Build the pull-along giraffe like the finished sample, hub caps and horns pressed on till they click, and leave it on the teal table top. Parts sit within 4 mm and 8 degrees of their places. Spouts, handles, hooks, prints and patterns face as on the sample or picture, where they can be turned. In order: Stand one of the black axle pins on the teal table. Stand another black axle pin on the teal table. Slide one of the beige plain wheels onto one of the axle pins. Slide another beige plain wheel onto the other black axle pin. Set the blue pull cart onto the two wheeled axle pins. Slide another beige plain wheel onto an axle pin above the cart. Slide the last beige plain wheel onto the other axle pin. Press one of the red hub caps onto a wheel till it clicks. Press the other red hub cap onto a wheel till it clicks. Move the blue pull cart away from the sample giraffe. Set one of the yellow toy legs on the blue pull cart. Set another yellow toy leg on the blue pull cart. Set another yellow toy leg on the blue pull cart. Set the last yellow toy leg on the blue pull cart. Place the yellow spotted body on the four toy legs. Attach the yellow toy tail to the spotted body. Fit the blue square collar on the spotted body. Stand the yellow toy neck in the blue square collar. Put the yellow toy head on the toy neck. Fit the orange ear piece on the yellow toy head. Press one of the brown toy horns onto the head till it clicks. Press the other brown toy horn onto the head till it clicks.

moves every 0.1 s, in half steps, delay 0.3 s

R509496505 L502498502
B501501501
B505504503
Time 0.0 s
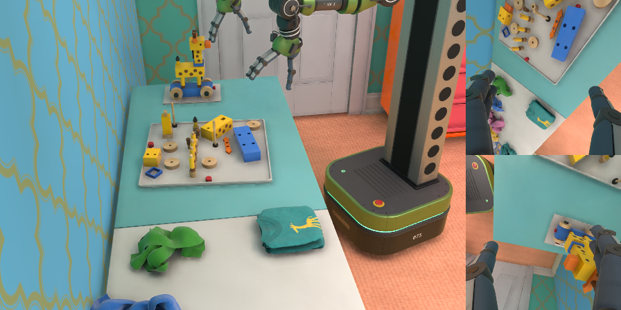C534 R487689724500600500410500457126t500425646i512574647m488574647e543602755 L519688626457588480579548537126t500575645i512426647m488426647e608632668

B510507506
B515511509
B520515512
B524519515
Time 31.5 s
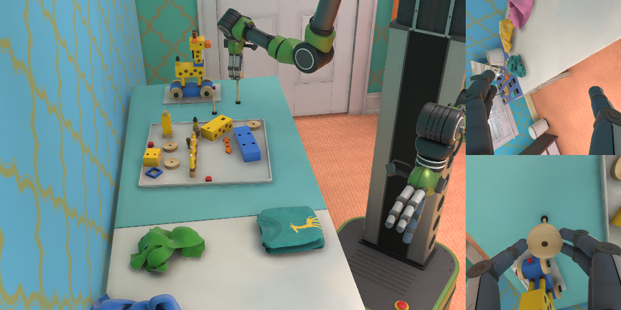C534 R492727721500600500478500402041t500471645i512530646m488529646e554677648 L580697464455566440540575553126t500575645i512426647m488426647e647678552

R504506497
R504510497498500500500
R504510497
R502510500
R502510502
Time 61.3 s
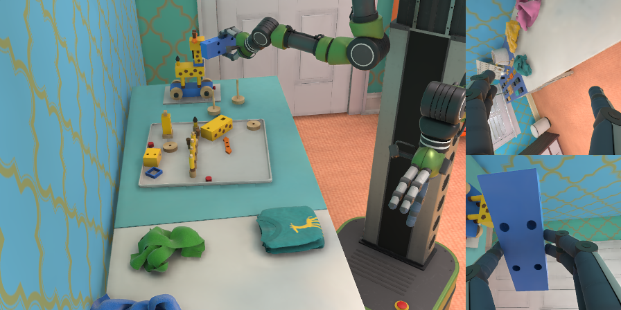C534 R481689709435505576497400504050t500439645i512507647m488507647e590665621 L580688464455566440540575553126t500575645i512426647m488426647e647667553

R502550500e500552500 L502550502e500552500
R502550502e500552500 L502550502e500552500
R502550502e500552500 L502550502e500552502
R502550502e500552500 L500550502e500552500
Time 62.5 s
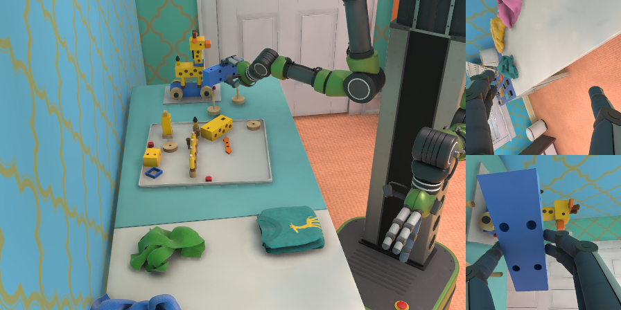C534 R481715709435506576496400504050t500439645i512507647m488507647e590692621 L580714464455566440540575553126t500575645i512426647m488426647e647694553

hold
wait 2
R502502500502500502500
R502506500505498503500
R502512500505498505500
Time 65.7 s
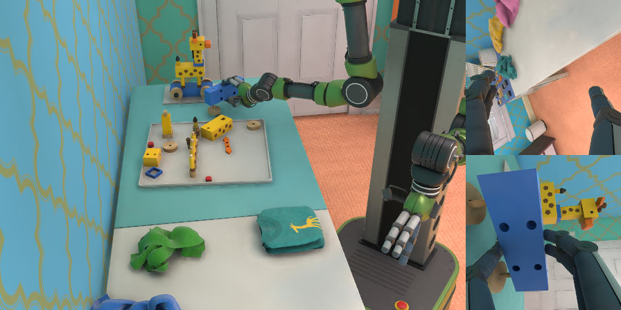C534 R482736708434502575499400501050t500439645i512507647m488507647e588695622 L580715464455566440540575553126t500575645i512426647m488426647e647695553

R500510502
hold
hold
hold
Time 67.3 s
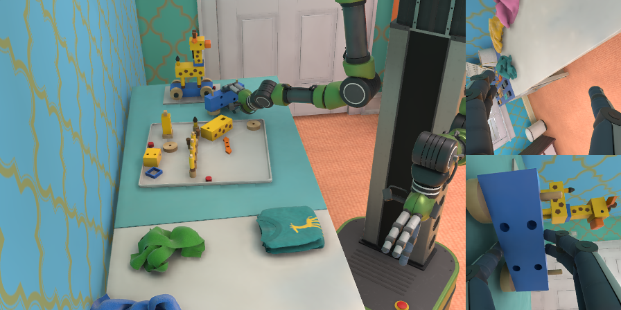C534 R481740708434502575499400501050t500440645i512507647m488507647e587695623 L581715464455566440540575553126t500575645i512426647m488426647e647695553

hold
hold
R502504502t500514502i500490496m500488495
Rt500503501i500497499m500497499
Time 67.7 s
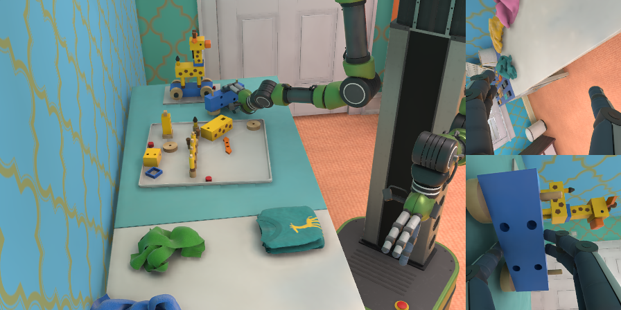C534 R481740708434502575499400501050t500440645i512507647m488507647e587695623 L581715464455566440540575553126t500575645i512426647m488426647e647695553

R504504499t500499500i500501500m500501500
R506504497t500497500i500502499m500502499
R507502495t500496500i500503499m500502499
R513500490t500495500i500505499m500505499
R519496481t500488500i500521499m500521499
R526494474t500490500i500539499m500541498
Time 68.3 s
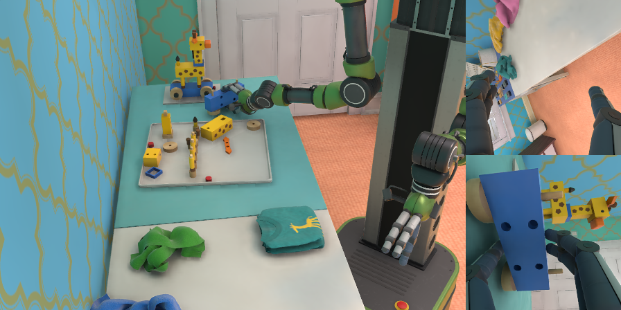C534 R482741708434502575499400501056t500437645i512511647m488511647e588695623 L580715464455566440540575553126t500575645i512426647m488426647e647695553

R533492465t500490499i500542501m500543501
R540490458t500490498i500533500m500533500
R544484453t500490497i500521499m500521499
R544478453t500498498i500497499m500496499
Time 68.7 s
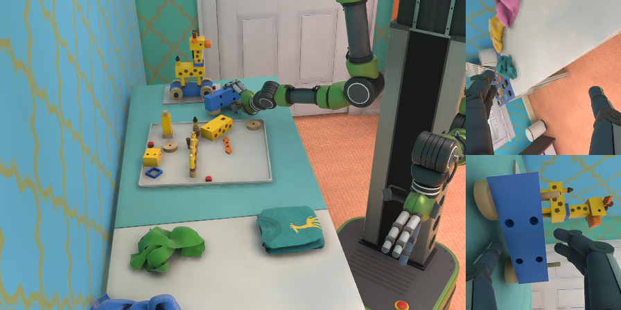C534 R485740705434501575499400501090t500431647i512538647m488538647e593693621 L580715464455566440540575553126t500575645i512426647m488426647e647695553

R529468463498500500500t500510499i500491499
R506456473496500499500t500513499i500490499m500489499
R482440474489502494500t500510499i500489499m500489499
R465430467482502487500t500510499i500488500m500488500
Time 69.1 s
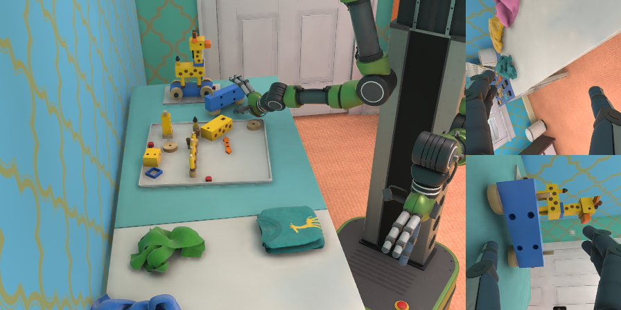C534 R492737697434502575498400501116t500425646i512558647m488558647e602690618 L580715464455566440540575553126t500575645i512426647m488426647e647695553

R449426455473504482500t500512500i500488500m500488500
R439428444468504478500t500512500i500495500m500494500
R429436434465504479500t500512500i500496500m500496500
R425444428463502479500t500512500
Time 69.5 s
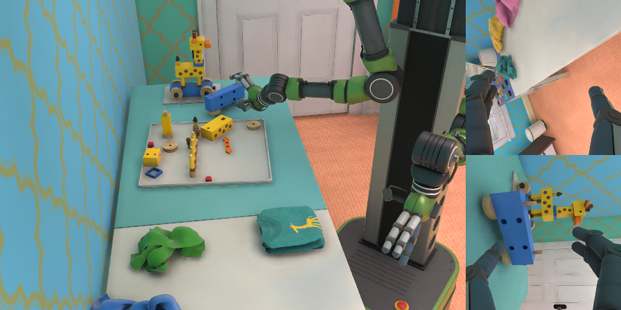C534 R489727691435511575494401509086t500441645i512544646m488544646e603690623 L581715464455566440540575553126t500575645i512426647m488426647e647695553

R422456425461502480500t500502500i500497500m500497500
R420468427461502480500t500508499i500492499m500492499
R421480429461500480500t500501500i500499500m500499500
R421492431459500482500t500510499i500495500m500495500
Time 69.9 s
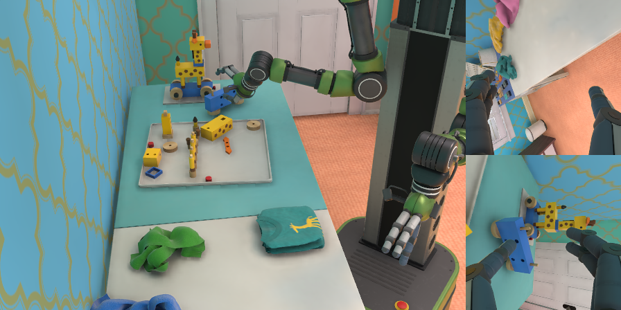C534 R477717680440534572482406529066t500456646i512539646m488539646e589695631 L580715464455566440540575553126t500575645i512426647m488426647e647695553

R423502431459498482500t500502501i500503501m500504501
R425510432459498484500t500501500
R425522432457498484500
R427530434457496482500t500499500i500502500
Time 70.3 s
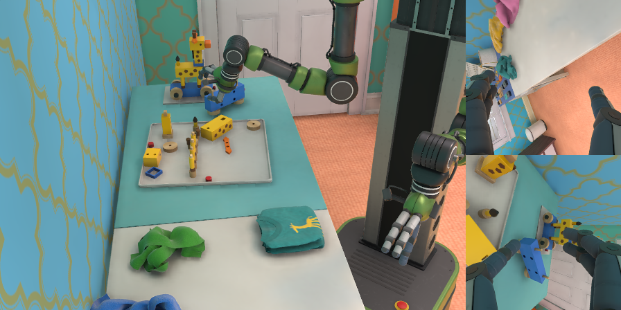C534 R463714667446557562472419551056t500462645i512534646m488534646e567697634 L580715464455566440540575553126t500575645i512426647m488426647e647695553

R432540439457496480500
R437544447459496480500
R444552452458496478500
R449556455460494478500
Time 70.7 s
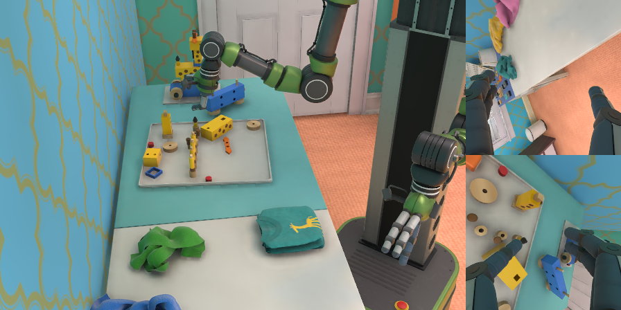C534 R448720653453578541462440570060t500461645i512538647m488538647e549695636 L580715464455566440540575553126t500575645i512426647m488426647e647695553

R456558462462494475500
R461558469466496473500
R468554476469498468500
R475548481475498465500
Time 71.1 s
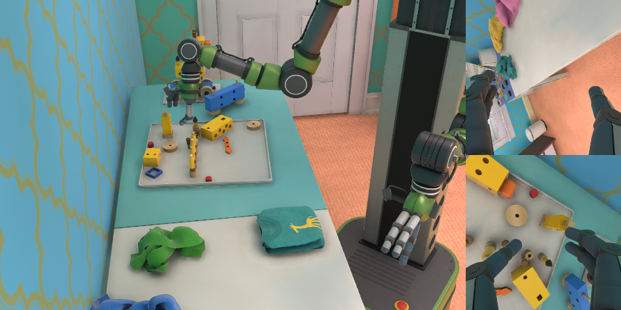C534 R440729645463590523454461580061t500460645i512538647m488538647e535690638 L580715464455566440540575553126t500575645i512426647m488426647e647695553

R482542489480500463500
R489540492486500462500
R495540495491500469500
R499540496495500479500
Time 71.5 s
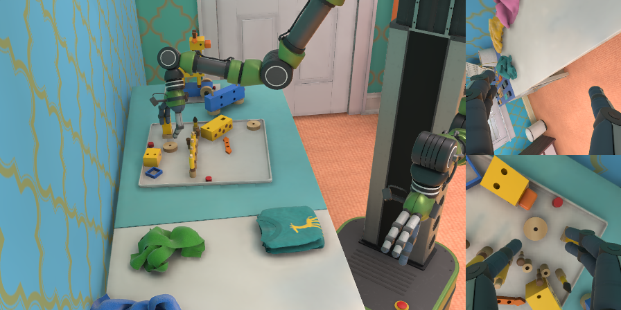C534 R434739640481598506448485584061t500460645i512538647m488538647e519682641 L580715464455566440540575553126t500575645i512426647m488426647e647695553

R502528498
hold
hold
hold
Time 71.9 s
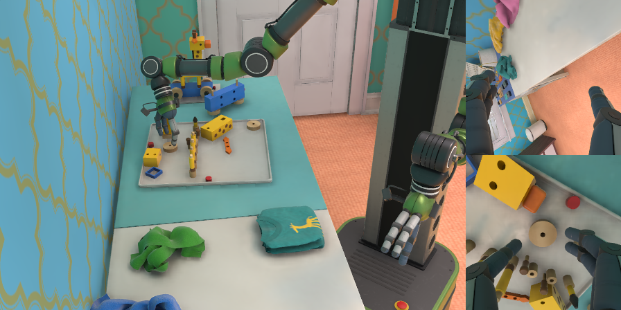C534 R433747639499600500447499585061t500460645i512538647m488538647e508674643 L580715464455566440540575553126t500575645i512426647m488426647e647695553

hold
R504506501
R506512501
R506520501
R506524501t500504500i500496500m500496500 L502498500
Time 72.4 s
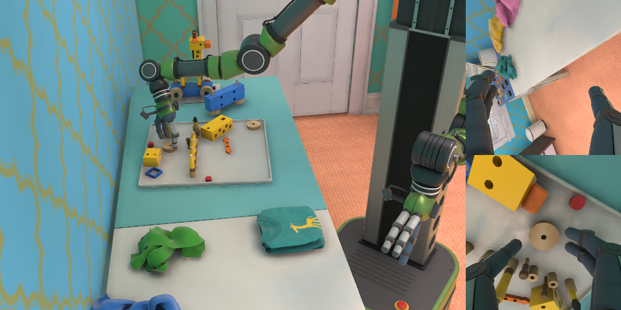C534 R433748639500600500447500585061t500460645i512538647m488538647e508674643 L580715464455566440540575553126t500575645i512426647m488426647e647695553

R504522501t500505500i500495500m500495500
R502518500t500505500i500495500m500495500
Rt500505500i500495500m500495500
R502502500t500505500i500495500m500494500
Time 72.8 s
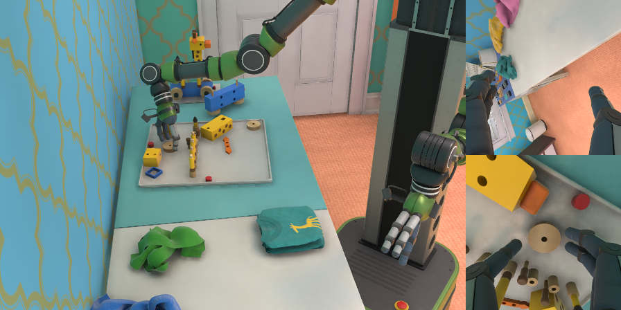C534 R434752639500600500447500585057t500462645i512537647m488537647e507673643 L580715464455566440540575553126t500575645i512426647m488426647e647695553

Rt500505500i500495500m500494500
Rt500505500i500494500m500494500
Rt500503499i500498499m500497499
Rt500509498i500494498m500493498
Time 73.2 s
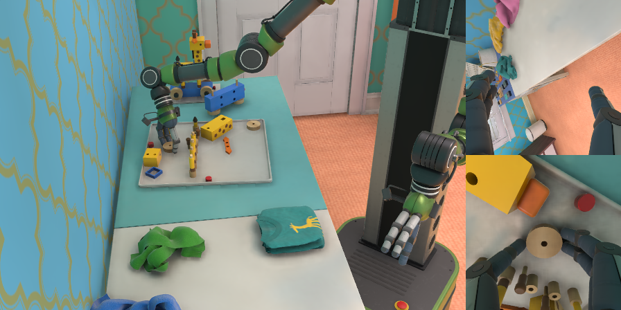C534 R434754639500600500447500585046t500468646i512531647m488531647e507672643 L580715464455566440540575553126t500575645i512426647m488426647e647695553

Rt500515496i500489497m500489497
R502494500t500517495i500487497m500487497
R502480500t500517495i500487497m500487497
R502464500i500486497m500486497
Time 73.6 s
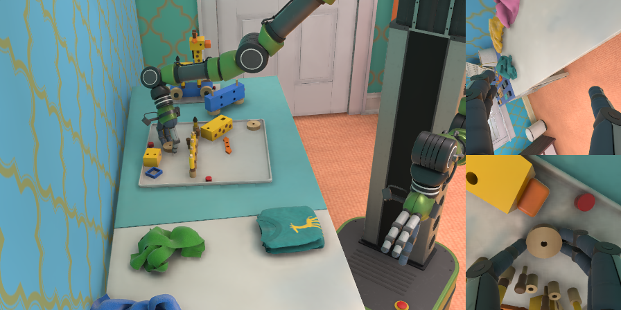C534 R434754639500600500447500585042t500470645i512529646m488529647e507673643 L580715464455566440540575553126t500575645i512426647m488426647e647695553

R504450501501498510500
R509444505501496520500
R513448508502492530500
R516454510504490538500
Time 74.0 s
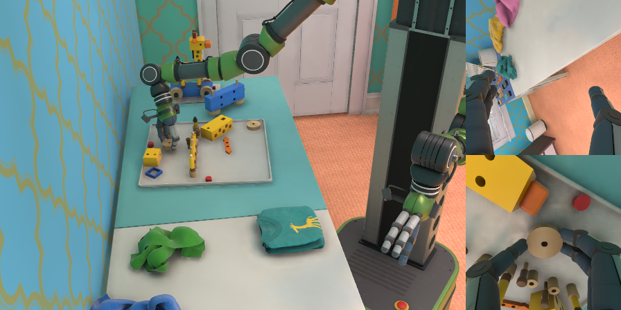C534 R434749639498600500446499584041t500471645i512529646m488529647e509675643 L580715464455566440540575553126t500575645i512426647m488426647e647695553

R518462511506486542500
R518466515508484541500
R519466517510480541500
R519466521514478538500
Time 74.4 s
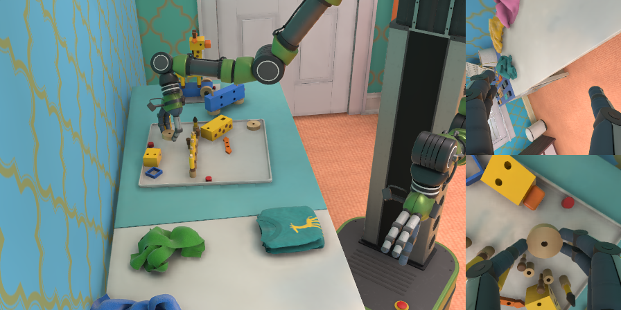C534 R435741641478597502443486581041t500471645i512529646m488529647e523685641 L580715464455566440540575553126t500575645i512426647m488426647e647695553

R524464525517476536500
R526464528519476534500
R529462532523474531500
R532464538526474526500
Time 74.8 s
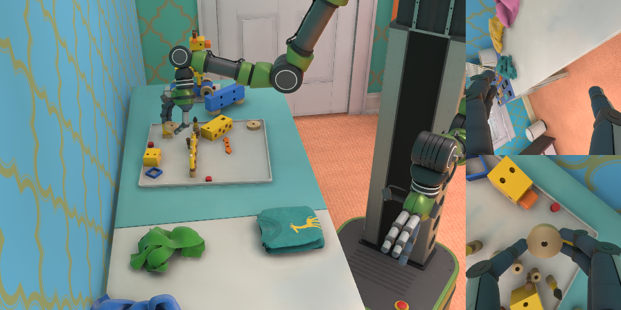C534 R438735644455589504439466571041t500471645i512529646m488529647e536691640 L580715464455566440540575553126t500575645i512426647m488426647e647695553

R534464539530474524500
R534466541534474521500
R535468543535476519500
R537470545537476517500
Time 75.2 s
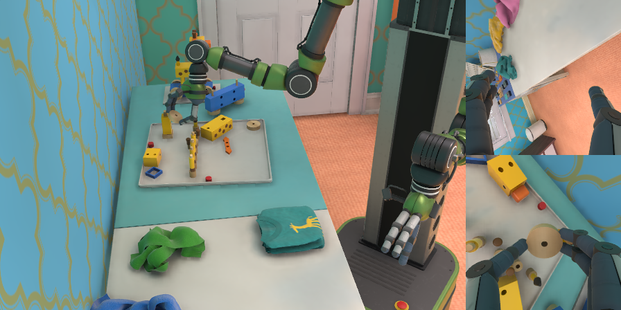C534 R442728650439579508437446555041t500471645i512529646m488529647e547694639 L580715464455566440540575553126t500575645i512426647m488426647e647695553

R538472549538478512500
R540472551539478506500
R540474553540478500500
R541476555542478494500
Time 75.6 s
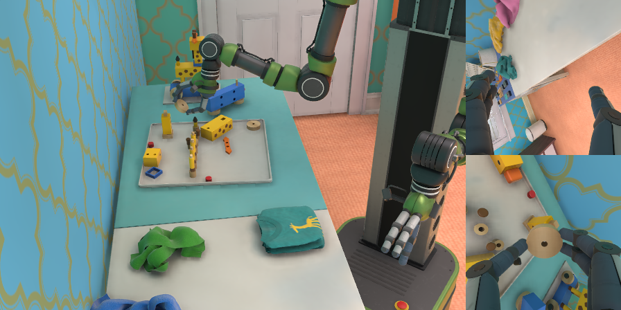C534 R448723658430570514436430532041t500471645i512529646m488529647e557696637 L580715464455566440540575553126t500575645i512426647m488426647e647695553

R539478555541478490500
R541480555541480488500
R541484555538480486500
R541484555538480486500
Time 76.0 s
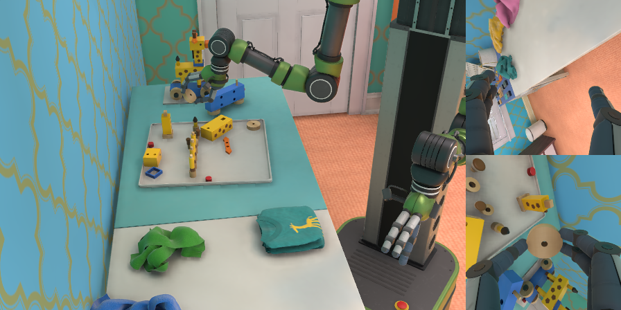C534 R455719668429567521433426504041t500471645i512529646m488529647e561697636 L580715464455566440540575553126t500575645i512426647m488426647e647695553

R541486555536480481500
R541488555533480475500
R539490555530480471500
R536492553528480470500
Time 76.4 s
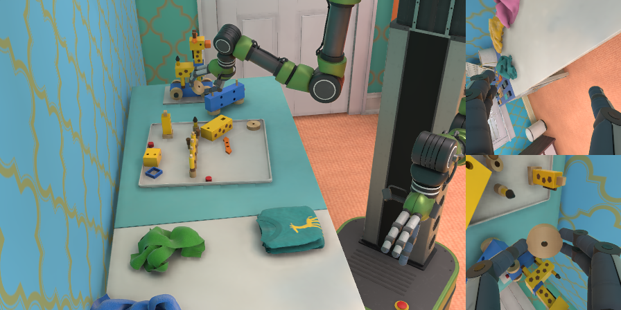C534 R462716677431567527427435479041t500471645i512529646m488529647e565697636 L580715464455566440540575553126t500575645i512426647m488426647e647695553

R536494551523478466500
R534494550519478463500
R534496550514478461500
R531496548511478462500
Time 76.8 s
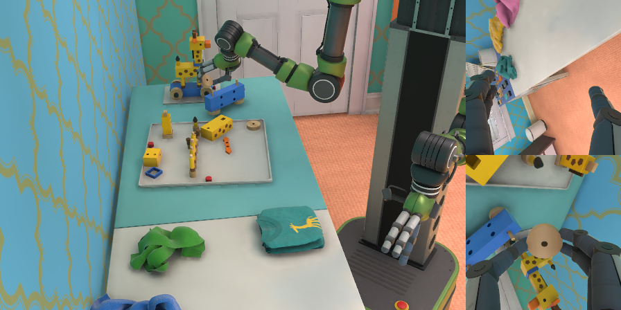C534 R468715687441574531421454460041t500471645i512529646m488529647e563697637 L580715464455566440540575553126t500575645i512426647m488426647e647695553

R531500548506478461500
R531500548502476461500
R531502548500474462500
R531502548498472462500
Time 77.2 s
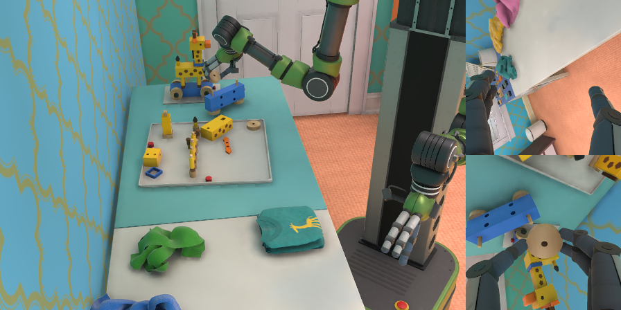C534 R474715695455584529419476446041t500471645i512529646m488529647e558696639 L580715464455566440540575553126t500575645i512426647m488426647e647695553

R531504548497472464500
R531506548493472465500
R533510548491470467500
R531510548489468467500
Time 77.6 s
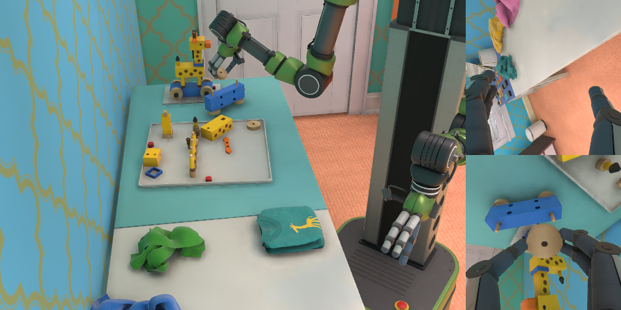C534 R480716704473594521427495432041t500471645i512529646m488529647e553695643 L580715464455566440540575553126t500575645i512426647m488426647e647695553

R533514548485468470500
R532516550484468472500
R534524550484472476500
R534528550485476480500
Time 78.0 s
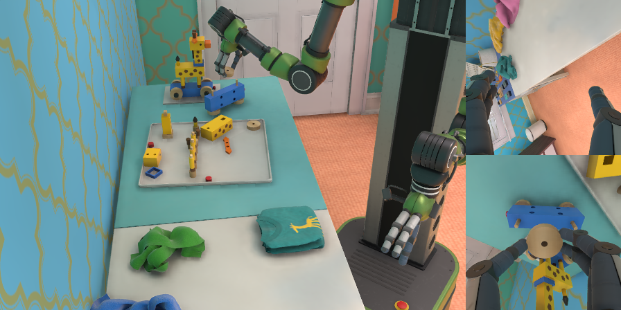C534 R485718711488599512439502421041t500471645i512529646m488529647e549694648 L580715464455566440540575553126t500575645i512426647m488426647e647695553

R528532536490484487500
R517528522
R509522509
R505514503
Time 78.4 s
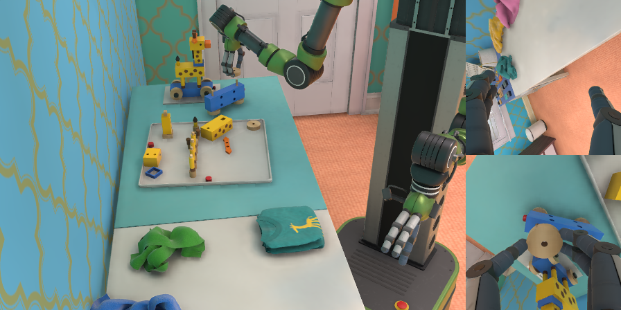C534 R491724720500600501453501412041t500471645i512529646m488529647e547693652 L580715464455566440540575553126t500575645i512426647m488426647e647695553

R502508502
hold
hold
hold
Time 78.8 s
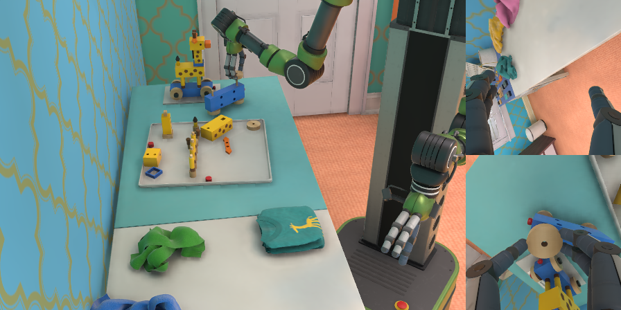C534 R491726720500600501453501412041t500471645i512529646m488529647e548693652 L580715464455566440540575553126t500575645i512426647m488426647e647695552

hold
R502502500498500500500
R502508500
R504510499496500501500
R504512501
R504510501
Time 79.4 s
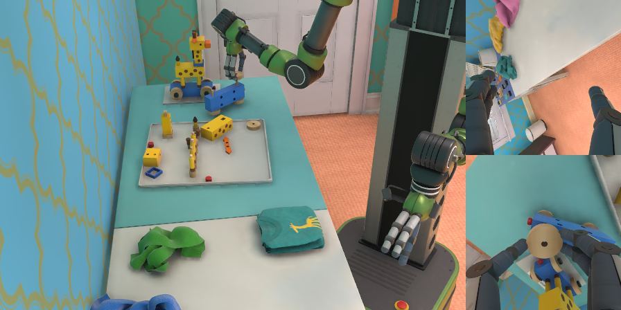C534 R491727720500600500453500412041t500471645i512529646m488529647e548693652 L580715464455566440540575553126t500575645i512426647m488426647e647695552

R502512502
R502514500
R502516500
R502518500
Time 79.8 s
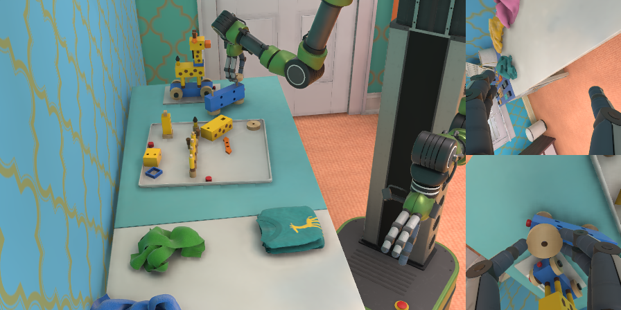C534 R491729720500600499453499412041t500471645i512529646m488529647e548693652 L580715464455566440540575553126t500575645i512426647m488426647e647695552

R502518500
R504520499
R504518499
hold
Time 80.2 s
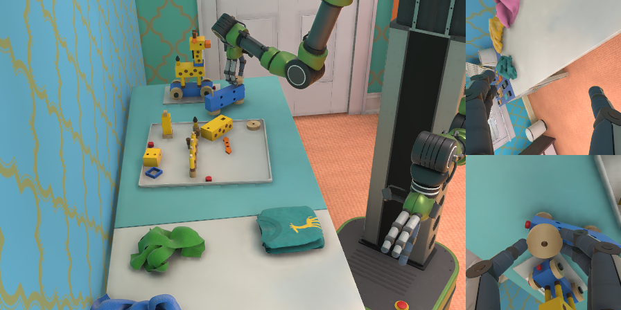C534 R491732720500600499453499412041t500471645i512529646m488529647e548693652 L580715464455566440540575553126t500575645i512426647m488426647e647695552

R502504502
hold
hold
hold
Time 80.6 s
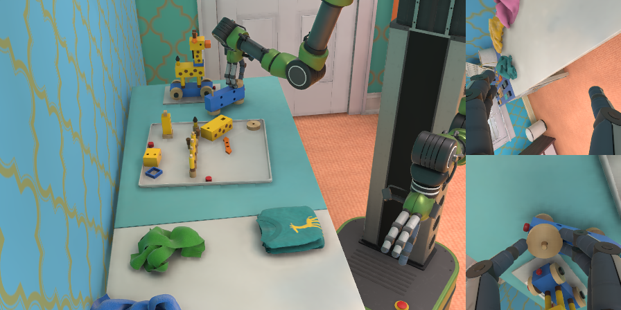C534 R491735720500600499453499412041t500471645i512529646m488529647e549693652 L580715464455566440540575553126t500575645i512426647m488426647e647695552

Rt500508498i500493498m500493498
Rt500499500i500499500m500499500
Rt500499500i500502500m500502500
R502494500t500498500i500503500m500503500
R502482500t500497500i500504500m500504500
R504470499t500493500i500507500m500508500
R507460491t500493500
